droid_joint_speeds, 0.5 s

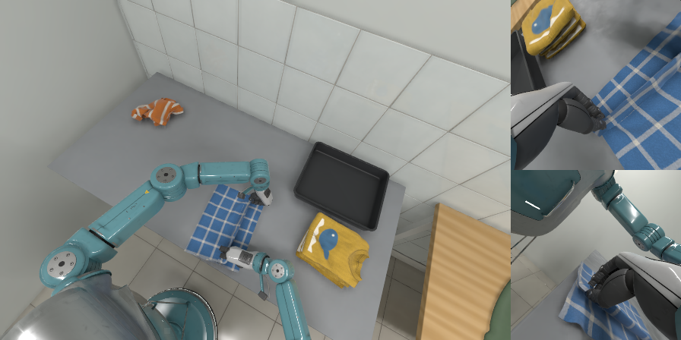R joints 79 21 -78 86 126 -59 -73, 430 70 805, -22 41 -89, -42 78 46, 0, tips 16 41 122, 22 55 124, 4 56 124. L joints 99 21 -84 55 87 -81 -28, 639 179 805, -22 42 -88, -42 78 47, 0, tips 15 -39 125, 20 -53 126, 4 -52 126. Torso joints 166. Base. Camera 381 -50 1692, 35 33 -88, 77 -63 7

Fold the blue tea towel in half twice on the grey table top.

[0.00, 0.00, 0.00, -0.01, 0.00, 0.00, 0.00, 1.00, -0.001, -0.002, 0.001, 0.000, 0.000, 0.000, 0.000, 0.000, 0.000, 0.00, 0.00, 0.00, -0.01, 0.00, 0.00, -0.01, 1.00, 0.000, 0.003, 0.001, 0.001, -0.003, 0.000, 0.000, -0.002, 0.001, 0.000, 0.000, 0.000, 0.000]
